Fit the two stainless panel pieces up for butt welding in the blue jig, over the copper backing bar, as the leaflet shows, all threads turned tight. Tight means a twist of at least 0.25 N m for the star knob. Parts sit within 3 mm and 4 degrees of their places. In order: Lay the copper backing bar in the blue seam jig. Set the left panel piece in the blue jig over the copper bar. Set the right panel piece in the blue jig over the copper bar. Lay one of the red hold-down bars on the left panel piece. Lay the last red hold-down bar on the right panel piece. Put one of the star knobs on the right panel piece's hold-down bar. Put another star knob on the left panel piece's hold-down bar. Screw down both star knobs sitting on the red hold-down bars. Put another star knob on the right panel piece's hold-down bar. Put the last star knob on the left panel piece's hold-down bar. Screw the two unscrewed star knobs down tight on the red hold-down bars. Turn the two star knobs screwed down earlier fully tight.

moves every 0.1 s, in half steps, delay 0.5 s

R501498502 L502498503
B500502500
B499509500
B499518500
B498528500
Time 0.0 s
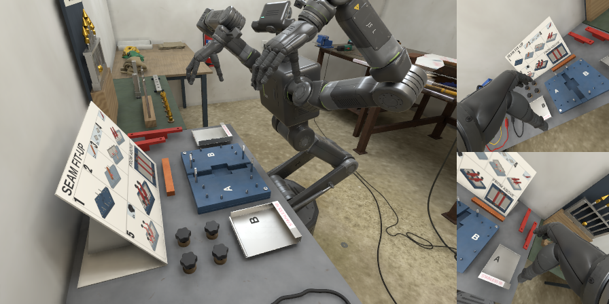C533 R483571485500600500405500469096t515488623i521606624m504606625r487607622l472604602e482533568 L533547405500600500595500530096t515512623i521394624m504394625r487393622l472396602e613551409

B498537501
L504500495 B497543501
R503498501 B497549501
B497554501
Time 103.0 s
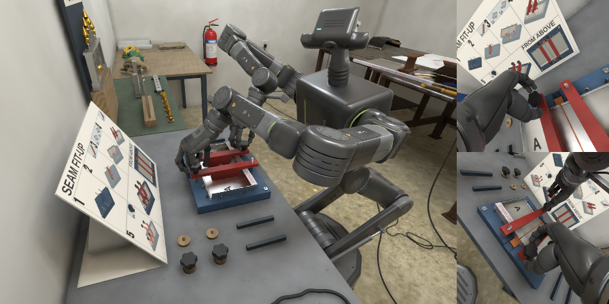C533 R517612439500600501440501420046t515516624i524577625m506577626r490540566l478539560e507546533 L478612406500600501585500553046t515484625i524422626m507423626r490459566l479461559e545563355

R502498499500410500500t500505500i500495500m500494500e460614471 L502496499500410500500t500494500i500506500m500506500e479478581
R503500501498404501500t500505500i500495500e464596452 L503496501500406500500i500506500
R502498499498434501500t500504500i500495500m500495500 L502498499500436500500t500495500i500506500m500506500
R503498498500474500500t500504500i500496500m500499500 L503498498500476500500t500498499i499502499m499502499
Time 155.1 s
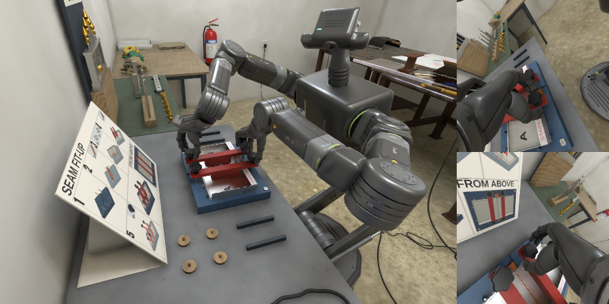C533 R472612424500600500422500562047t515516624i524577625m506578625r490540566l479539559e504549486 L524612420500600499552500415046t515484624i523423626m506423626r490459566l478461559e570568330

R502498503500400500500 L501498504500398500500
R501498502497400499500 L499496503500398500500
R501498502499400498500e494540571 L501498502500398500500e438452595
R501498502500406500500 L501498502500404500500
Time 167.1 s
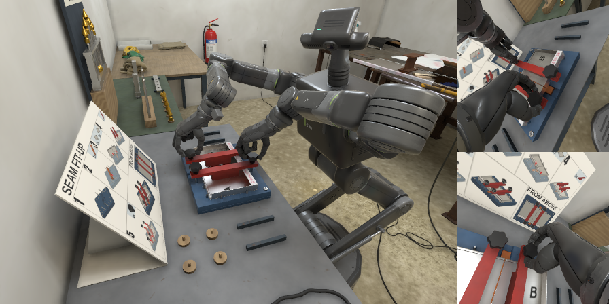C533 R472613424500600499400500506031t515523624i524569625m506569625r491540558l479540552e496564503 L524613420501600500591499459030t516476624i524431625m506430625r490459557l478459552e573544338

R501496502501590502500t500502500i500499500m500499500r501500500l500499500e538468418 L501496502500590500500t500497500i500501500m500501500e450616497
R503494501500592500500t500499500i500501500m500501500e524508427 L501498502500594500500t499500500i500499500m500499500e442596517
R503496501500560500500t500499500i500501500m500501500r500499500 L502498503501564502500t499501500i500498500m500498500
R502498503500524500500t501498500i500501500m500501500 Lt499502500i500498500m500498500
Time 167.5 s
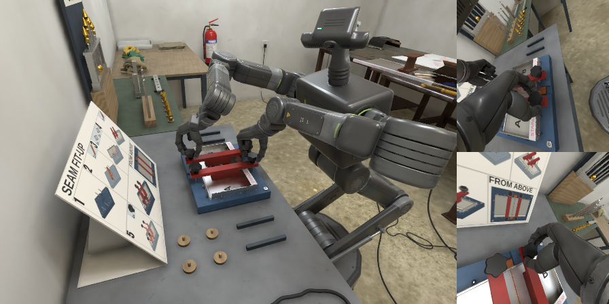C533 R472613424501600500419501559031t515524624i524569625m506569625r490541556l478541551e500557488 L523613420501600500556500417030t516477624i524432625m506431625r490458556l478458551e573557332

Rt501497500i500502500m500501500 L504496502498506501500t499502500i500498500m500497500
Rt500495500i500505500m500506499r500499502l501500501 L504498502t499506500i500494500m500494500r500500502l500501502
Ri500505500r500499504l501499505 Lt499505500r501503503l501502503
Rm500504500r500500507 Lr500501506l501502505
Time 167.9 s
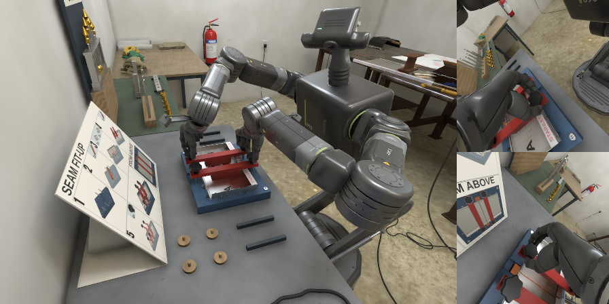C533 R472613424500600500464500593034t515522624i524571625m506572626r491541556l478541551e504556475 L523613420500600501502501400033t516478624i524430626m506430625r490458556l478458551e564575333

Rl500499503 Lt500501500r500501504
R501498504t500499500l500500503 Lr500500503
Rr499500502l500500503 Lr500500502l500500502
R501498504r499500502 Lr500500502
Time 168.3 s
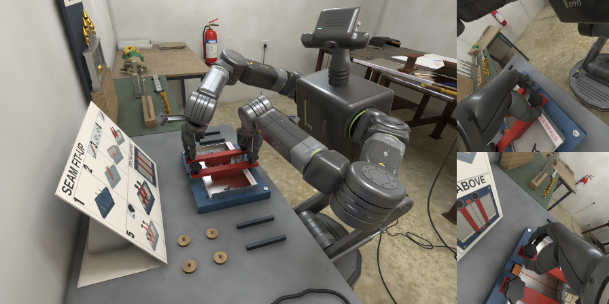C533 R472613424500600500466500594043t515518624i524575625m506576625r491540558l479540552e505556474 L524612420500600500499500400044t515483624i524424626m506424625r490459558l478459553e564575333

Rl500500502 Lr500500502l500500502
Rr500500501 Lr500500502
Rr500500501 Lr500500502l500500502
R501496502500478500500e502484511 L501498502500478500500
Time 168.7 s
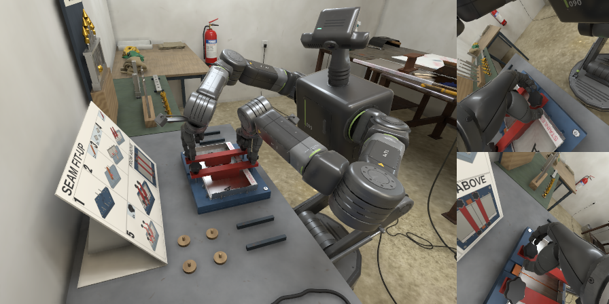C533 R472613424500600500466500594045t515517624i524577625m507577625r490540564l479539557e504556474 L523613420500600500499500400046t515484624i524423626m506423625r490460563l479461557e564575333

R501496502500440500500e500464536 L501498502500438500500
R502496503500414500500 L503498501500412500500l501500500e546452479
R503496505500410500500 L505496504500410500500
R502500503500414500500 L503498505500414500500
R498496501498414501500 L498496504500414500500
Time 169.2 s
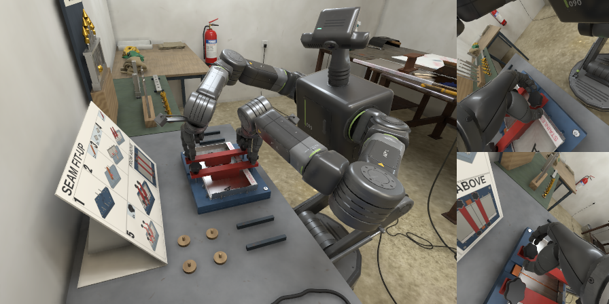C533 R472613424500600500465500594046t515517624i524577625m507577625r490540566l478539559e505555475 L523613420500600500501500400046t515484624i524423626m506423625r490460566l478461559e564575333

R499498503499414498500 L499498503500414500500e489444524
R502498503499414498500 L501498502500412500500
R502498503500408500500e491514585 L502496503500406500500e458436553
R501496502498402501500 L501496504500400500500
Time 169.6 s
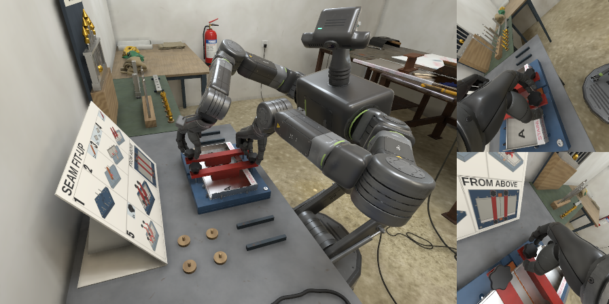C533 R472613425500600501418500558046t515517624i524577625m507577625r490540566l478539559e502550489 L524613420500600500556500417046t515484624i524423626m506423625r490460566l479461560e572565330

R501498502498400501500 L499498503500398500500
R501500504500400500500e495538573 L499500503500398500500e434454597
R499498503500404500500 L501498502500402500500
R500496500499410498500 L503496501499408498500
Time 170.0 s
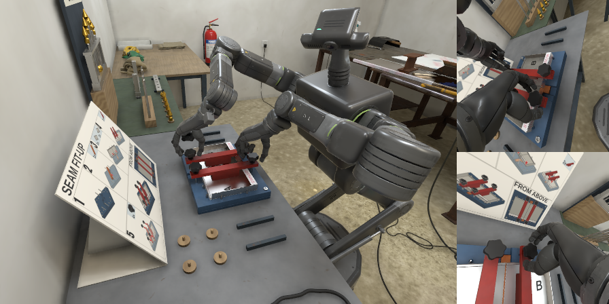C533 R472613424500600500400500497046t515517624i524577625m507577625r490540566l478539559e500551506 L524613420500600500595500467046t515484624i524423626m506423625r490460566l479461559e567553338

R502498499499414498500 L503498501499412498500e461480580
R502498499500414500500e485568503 L503500501499412498500e475472578
R500498500500412500500e479592483 L503498501499410498500e487464575
R501500502500408500500t500504500i500496500m500496500e480594458 L503498501499408498500t500496500i499505500m500504500e500458574
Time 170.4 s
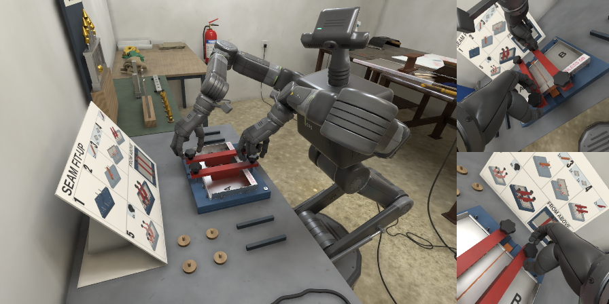C533 R472613425499600501427500432046t515517624i524577625m506577625r490540566l478539559e499558521 L523613420500600501592500538046t515484624i524423626m506423625r490460566l479461559e554543356

R503500501500400500500t500505500i500495500m500495500 L503498501500402500500t500495500i499506500m500505500e505458573
R503498498498404501500i500495500m500495500 L503498501500406500500t500495500i500506500m500505500e509462566
R503496498498440501500t500504500i500495500m500495500 L502498499500442500500t500496500i500505500m500505500
R504498499501486502500t500503500i500499500m500495500 L503498498500488500500t500496500i500501500m500501500
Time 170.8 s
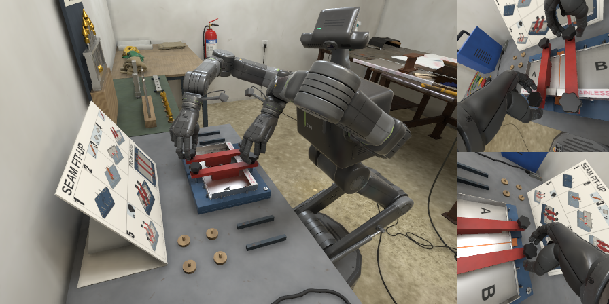C533 R472612425500600500482500402046t515517624i524577625m506577625r490540566l478539559e496572522 L523613420500600500550500586046t515484624i524423626m506423625r490460566l479461559e549537372

R503498501501544502500t500503500m500499500 L504498499500546500500t500496500m500499500e511492488
R501498502501586502500i499497499m500498499 L504498502500586500500t500495499i499504499m500503499
R501496502500598500500t501511498i499493499m500494498r500500498l501500499e511466564 L504496502500598500500t500488497i499509498m500507498r500500497l500500497e514504448
R502496499498596501500t502518495i498489497m499489496r500500497l501500497 L502498499500596500500t501484496i499512497m500510497
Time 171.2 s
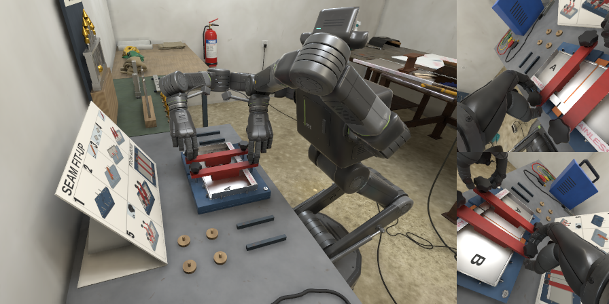C533 R472613425501600499546499411036t515521624i524572625m506572625r490540566l478539559e494580510 L523613420500600500486501599036t515479624i524428626m506427626r490460566l479461559e550529385

R500496500498594501500t502519494i498488497m499487495 L502498499503594501500t500486496i499511497r500500497
R500496500498592501500t501518495i498488497m499488496r500500497l501500497 L502496499501590502500t500488497i499509498m500507498r500500497l501499498
R500496500498594501500t501516496i499489498m500489497r500500497e508442487 L502498499500592500500t499491498i499507499m500505499r500500497l501499498e534516416
R500494500501596502500t500515496i499490498m500490497l500500498 L503498501500594500500t499491498i499506499r500500497l501499498
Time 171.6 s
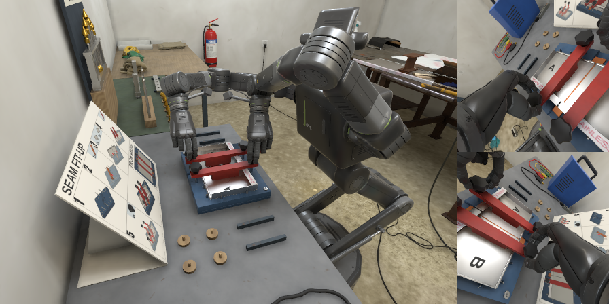C533 R472613425500600501512500401033t515524624i524571625m507572626r490540566l478539559e495577520 L523613420500600499523501597032t516476624i524429626m506428625r490460566l479461559e553528379

R500496500501600502500t500512497i499492498m500493498r500500497l500500498 L503496501500598500500t499492498m500504499r500500497l500500498
R500496500500602500500t499508498i499494498m500494498l500500498e500464431 L502498499500600500500t500491499l500500498e552552397
R499496503498604501500t499507499i499495499m500495499r500501497l500501498 L502498499500604500500t500490498r500499497l500500498
R499496503500600500500t499507499i499496500m500496499l500501498 L503498501501598502500t500489498m500505499l500499498
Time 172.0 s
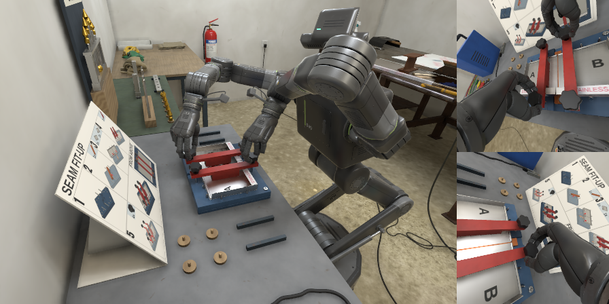C533 R472613425501600500448500415029t516525624i524569625m506570625r490540562l479539556e497567523 L523613420500600500579500562030t516476624i524431625m507430625r490460562l479460556e558531364

R501496502501590502500r500501498e508484416 L501498502503588501500t499490498i500506499e542552439
R502496503501582502500i499497499m500497499r500501499l500501499 L500498500502582499500t499491498m500504499r499499499l500499499
R501496504500578500500t501507499i499498499 L501498502500578500500t499492499i500505499
R501498504500578500500t501506499m500497499r500502500l500501500e512500430 L499498503500576500500t498493499r499498499e494564476
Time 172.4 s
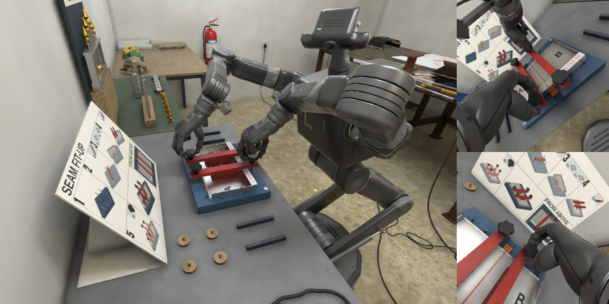C533 R472613424501600500404501470030t515524624i524569625m506570625r490540559l479539553e497559510 L523613420501600499600499495031t516477624i523431626m507430625r490460559l479460553e568541343

R502498503500580500500t501505499m500498499r500501500l500500501e524480427 L499498503502578499500t499494499i499504499m499503499r500499500e478588476
R502498503502586499500t500503500i500499500m500499500e533470422 L501498502501586497500t500497500i500502500m500501500e456614491
R502498503500596500500t499500500i501500500m500501500r500499500l500499500e533486419 L501498502499596498500t500499500i500499500m500499500r500501500e440612510
R502498503500578500500t500499500i500501500m500501500l500500499 L501498502502580499500t500501500i500499500m500499500r500501500
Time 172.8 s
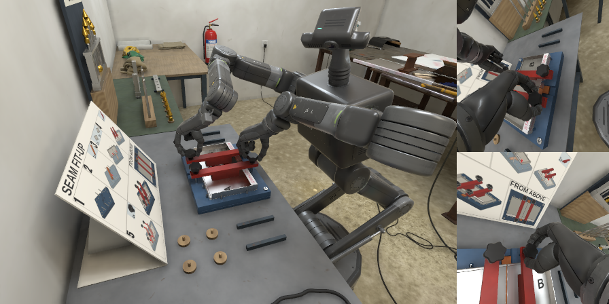C533 R472613424500600500406500533031t514523624i524569625m506569626r490541557l478541551e498557494 L524613420500600500577500436031t516476624i524431626m507430626r490459557l478459551e575551334

R502498503500538500500t501499500i500502500m500502500 L502498503502544499500i500499500m500498500
R502498503500488500500t501498500i499503500m500502500e494508509 L502498503501492497500t499502500i500498500m500497500
R501496502500438500500t501496500i500504500m500504500 L502498503499438498500t499504500i500496500m500496500
R501496502500410500500t501494500i500506500m500506500r500499502l501499504 L502498503500408500500t499506500i500493500m500494500r500500503l501502502e549438480
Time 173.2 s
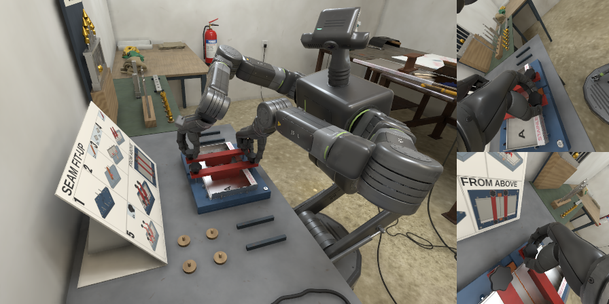C533 R472613424500600500442500582032t514522624i524569625m507570626r490542557l478541552e504553478 L523613420500600499528499404032t517477625i524431626m506430626r490458556l478458551e567571332

R502496503498406501500t501497500i500505500r500499506l501499503 L503496505500408500500t499504500m500496500r500501504l501503503e542414494
R502498503498412501500l500500504 L502496503500414500500i499497499r500501507l500502505
R499500503500414500500l500499504 L501498502500414500500i499500499
R498498501500416500500r500500502l500499504 L501498502500414500500r500500504l500500503
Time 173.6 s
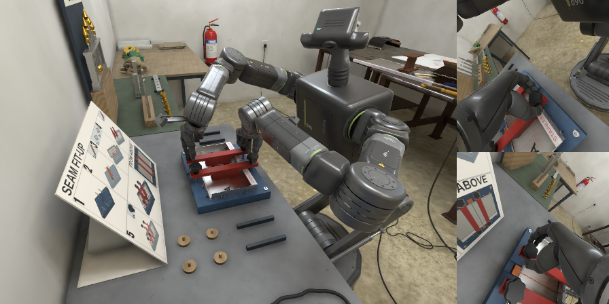C533 R472613425500600500455500590037t514520624i524572625m507572626r490541557l478541551e504554478 L523613420500600500512500401036t517479625i524428626m506427626r490459556l478458551e567573331

R501498502500414500500r500500502l501499503 L501498502500412500500r500500502
R502498503500410500500r500500502e492512584 L501498504500408500500r500500502l501500502e453446557
R502498503499404498500r500500502l501500501 L501498504500400500500
R502496503499398498500l500500501e496530586 L501496504500396500500l500500502e436440592
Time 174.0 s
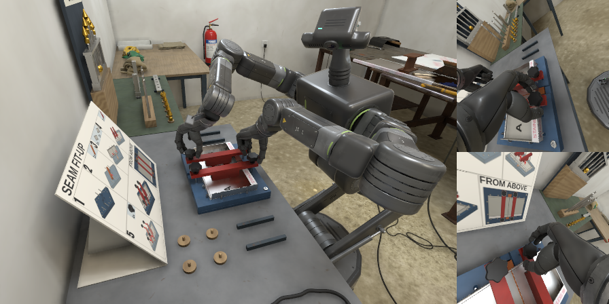C533 R472613425500600500410500543046t515516624i524577625m507578626r490540562l478540555e501551494 L524613420500600500569500428046t516484625i524422625m506423626r490460562l479461555e573558332

R502498503498398501500m500500499 L499498503500396500500l500500501
R501498502498404501500 L501498502497402499500e446456597
R500500500499410498500 L503498501499408498500
R500498500499414498500t500505500i500495500m500495500 L503498501499414498500t499495499i500504500m500505499
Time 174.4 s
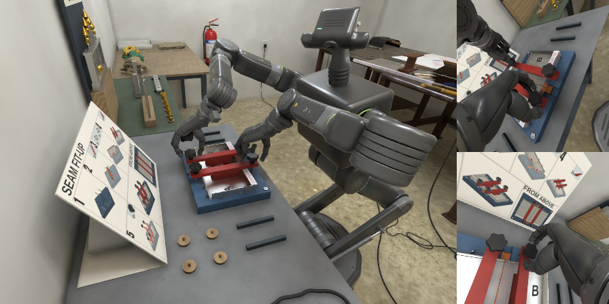C533 R472613424500600501402500479046t515516624i524577625m507578626r490540565l479539559e499553511 L524613420500600500599500485046t516484625i523423625m506423626r490460565l479461558e564548342

R502498499498416501500 L502498499500416500500m500506499
R502498499498418501500t500505500i500495500e484576482 L503498501500418500500t500495500i500504501m500506500e479488564
R502498499500438500500t500504500i500495500m500495500e486568478 L503498501500440500500t500496500i500504500m500505500e492482546
R503500501500470500500t500504500m500495500 L503498501500472500500t500497500i500505500m499500500
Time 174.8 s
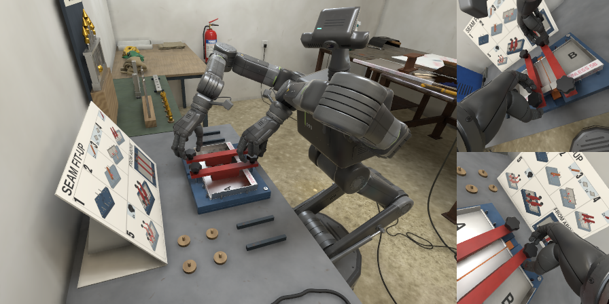C533 R472613425500600500440500420046t515516624i524577625m507578625r490540566l479539560e498562523 L523613420500600500584500555046t516484625i523423625m506423626r490460566l479461559e553539362

Rt500503499i499498499m500499499 L504498499500494500500t500499500i500502500m500501500
Rt501511497i499494498m499496498r500500498l500500498 L504498499t500494499i500503500m500505499r500500499l500500499
Rt501516496i499492498m499494498r500500497l501500497 Lt501490498i500505499m500507498r500500497l501500497
Rt502516496i499491498m500493498 Lm500506498
